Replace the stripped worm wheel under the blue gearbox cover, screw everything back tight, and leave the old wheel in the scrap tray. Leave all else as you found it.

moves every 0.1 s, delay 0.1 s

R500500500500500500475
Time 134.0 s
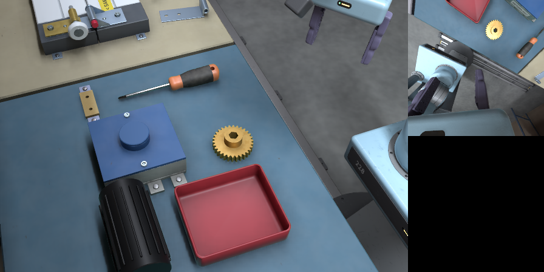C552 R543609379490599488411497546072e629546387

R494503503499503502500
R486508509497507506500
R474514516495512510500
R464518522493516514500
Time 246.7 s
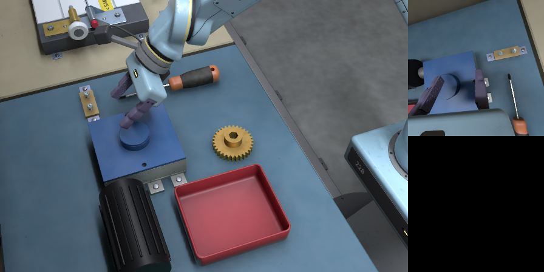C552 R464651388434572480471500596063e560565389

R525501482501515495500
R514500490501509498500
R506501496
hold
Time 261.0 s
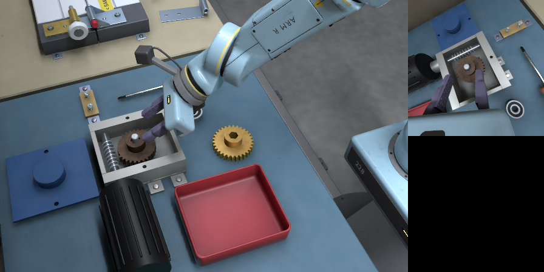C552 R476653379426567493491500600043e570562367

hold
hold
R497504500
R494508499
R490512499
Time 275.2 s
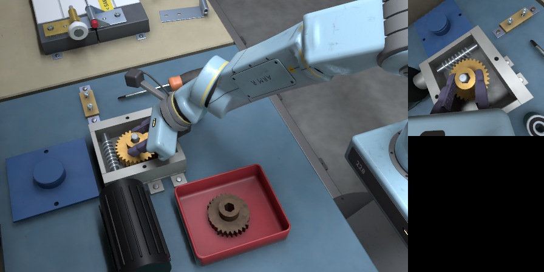C552 R470664378426567503504500600034e561575348

R501503500
hold
hold
R501502500
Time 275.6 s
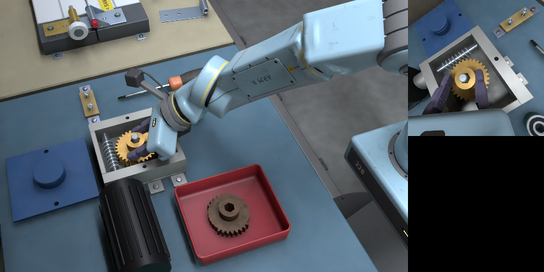C552 R470664378426567503504500600044e561575348

R501501501
R501500501
R501494502500500500500
R501488502500499500500
R506482506500497500500
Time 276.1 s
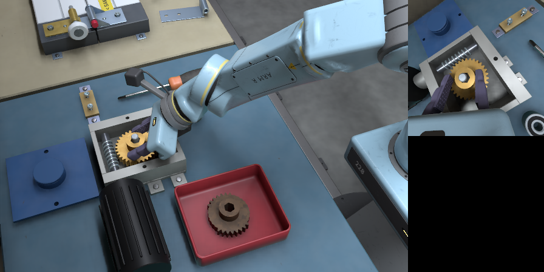C552 R471663379426567503504500600044e562574349

R512480511500495500504
R522483520500492500500
R529488528500489500500
R534494533500486500500
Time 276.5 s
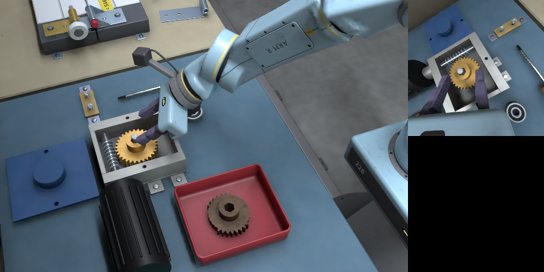C552 R476655384426567497496500600048e567566358

R537500534500485500500
R536507533500486500500
R532512529500487500500
R523518521500490500500
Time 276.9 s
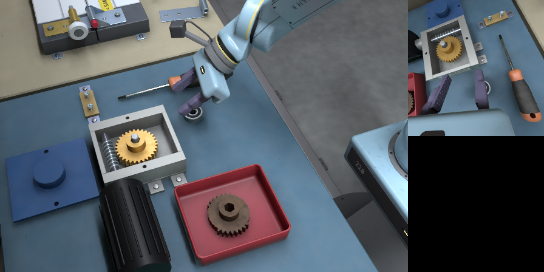C552 R491655398428567482476500597048e570560373

R515523514500494499500
R507522507500497499500
R502516503
R500509500
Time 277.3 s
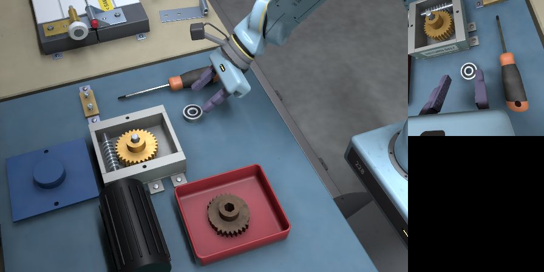C552 R498663405430567474465500594048e564563380

hold
hold
hold
R497503498
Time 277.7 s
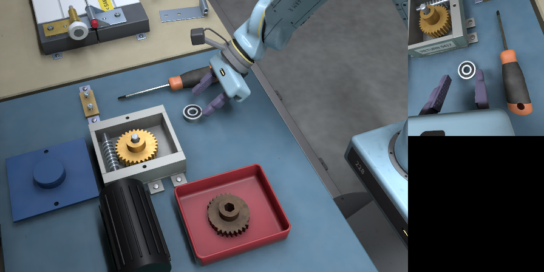C552 R498665405430567474465500594048e562565380

R493507497
R491511497
R492512497
R494511498
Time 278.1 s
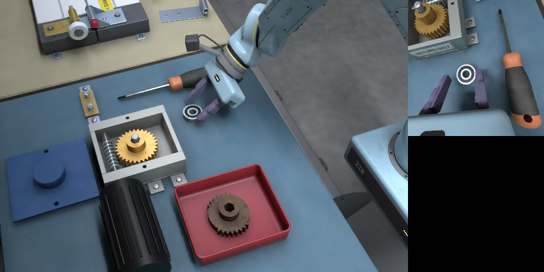C552 R495669404430567474465500594048e559567379

R496508498
R498505499
R500501498
hold
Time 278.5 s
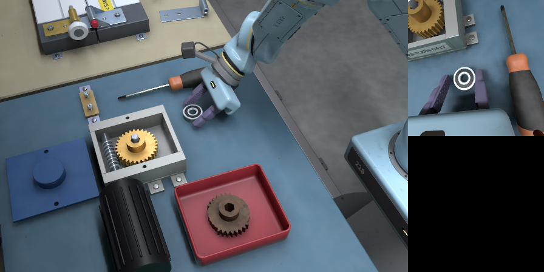C552 R494672403430567474465500594048e555570378

hold
R500500500500500500478
hold
hold
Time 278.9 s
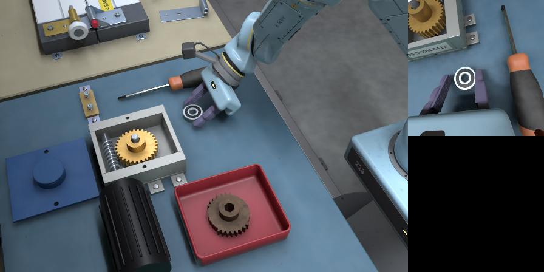C552 R494672403430567474466500594043e555570378

hold
hold
hold
hold
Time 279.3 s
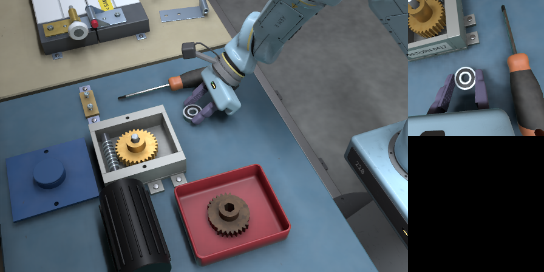C552 R494672403430567474466500594038e555570378

R500497500
R500491500
R500479500
R498469499
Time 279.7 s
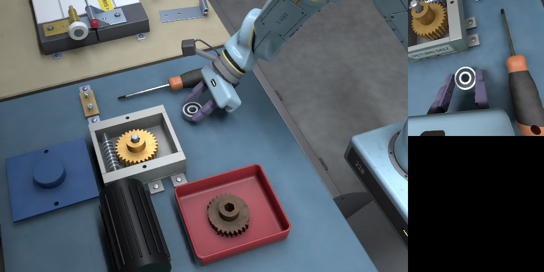C552 R494669403430567474466500594037e557569378

R493465493500502500500
R486467486500505500500
R477477477500507500500
R469487470500510500500
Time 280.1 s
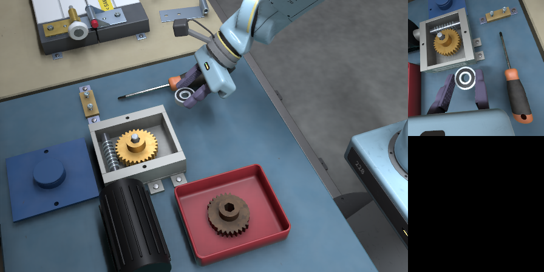C552 R490654399429567478470500595037e568561376

R464495464500511500500
R464499464500511500500
R469502470500509501500
R477504477500507501500
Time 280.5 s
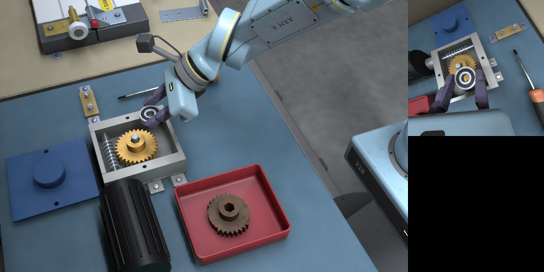C552 R475653384427567489485500599037e568563364

R488504487500504500500
R495504495500502500500
hold
hold
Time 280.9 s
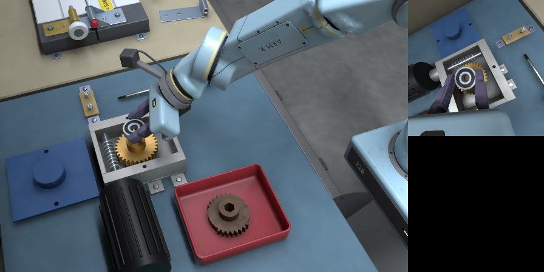C552 R470654379426567493491500600037e565567358

hold
R500501500
R499504499
R499507499
R500510500
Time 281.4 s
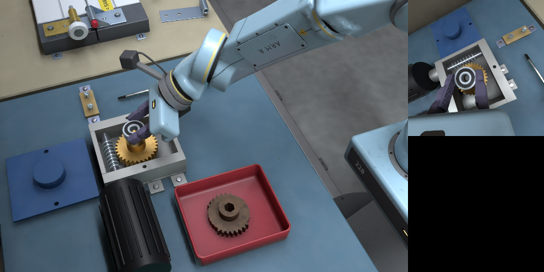C552 R470655379426567493491500600037e565568357

R501511500
R500512500500500499500
R500515500502500497500
R500517500
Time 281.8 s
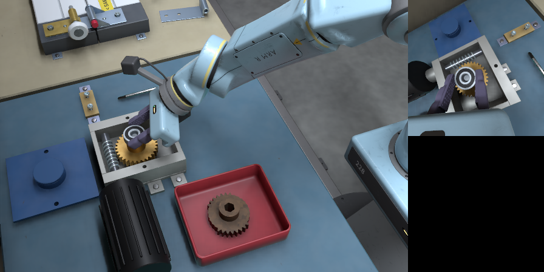C552 R470658378426566493491501600037e563570355

R500516500
R500514500
hold
hold
R500508500502500498500
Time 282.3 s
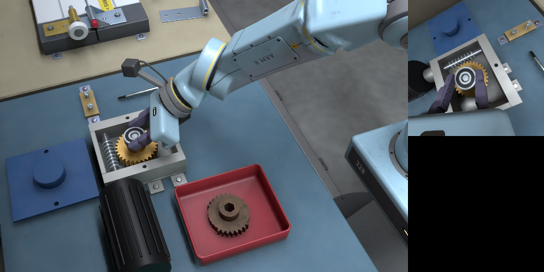C552 R470659378425566493491501600038e562571354

R500503500501500499510
R500502500
hold
R500500500
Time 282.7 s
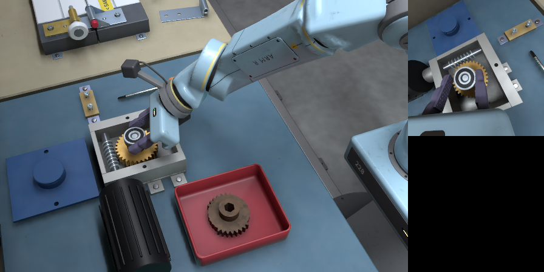C552 R470660378426567493491500600048e562571354

hold
R500499501
R500497502
R499492501
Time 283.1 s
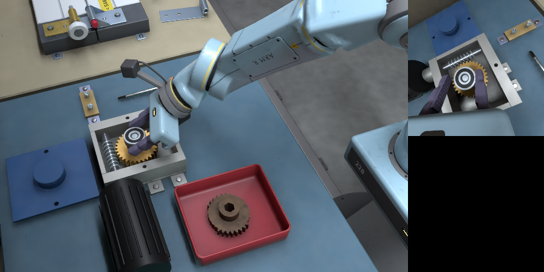C552 R470659379426567493491500600048e562571355

R497487499
R488483496500499498500
R478481493500500497515
R472486493501500497500
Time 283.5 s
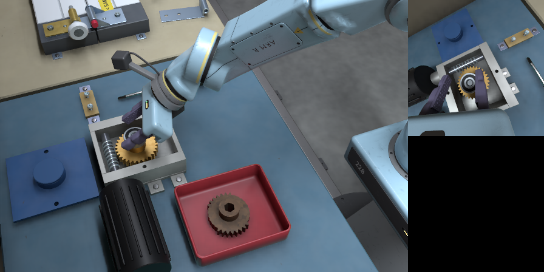C552 R466654378427568493491500600048e564568359

R470493490501500497500e485511499
R469498490500500496500e481522480
R463500487500500496500e475532472
R456504485500500495500e468541475
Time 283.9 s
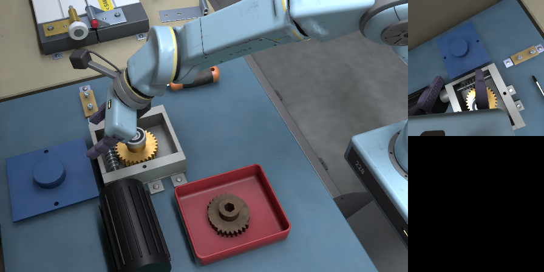C552 R453651373431572494491500600063e558572358

R459513486500500495500
R471521490500500496500
R483522495
R492520498
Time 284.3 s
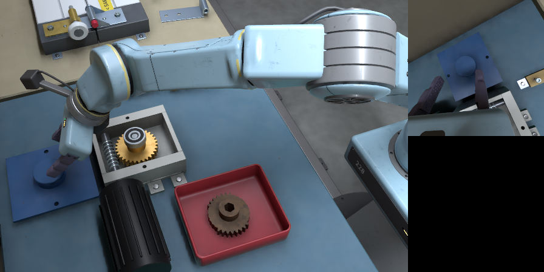C552 R437657367436577494491500600063e545589350

R499512500500500500500
hold
R500501500
hold
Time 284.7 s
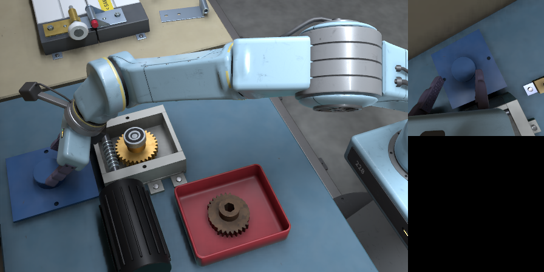C552 R436661367436577494491500600063e543593350

hold
R498503500
R494506500
R491511500
R491514500
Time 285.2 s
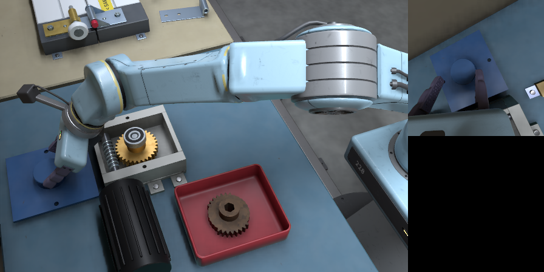C552 R435663367436577494491500600063e542594350

R493514499
R495511499
R497507499
R499503499500500500483
